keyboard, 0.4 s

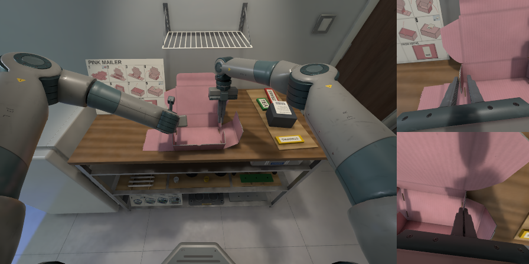R 115 535 579, 1 97 -24, 100 0 5, 2. L -119 540 566, -5 69 72, 100 -2 9, 26. Base. Head 0 47. Camera 605, 0 73 68, 100 0 0

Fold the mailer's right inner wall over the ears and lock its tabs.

R> d2 f10 s17 i16 j1 x2 L> d1 r21 s22 k8 q19 l10 z40
